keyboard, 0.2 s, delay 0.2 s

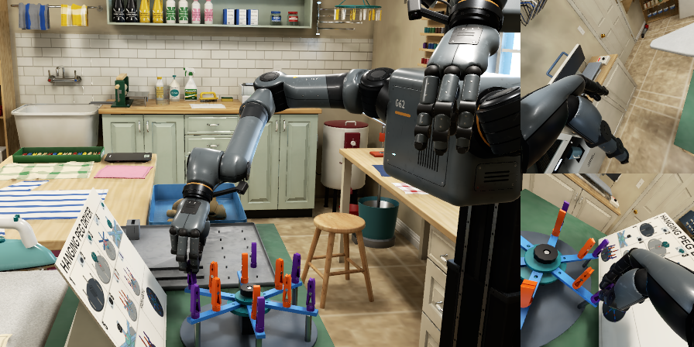R -129 481 1124, -3 100 -7, -24 -8 -97, 1, tips 18 39 123, 24 55 124, 6 58 124, -14 43 56. L 229 124 719, 0 100 0, 47 0 88, 96, tips 17 13 122, 29 -106 123, 6 -107 125, -18 -107 121. Base. Camera 605, 0 24 97, 100 -2 0

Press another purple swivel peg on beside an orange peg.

R> r1 w1 k1 q7 x1
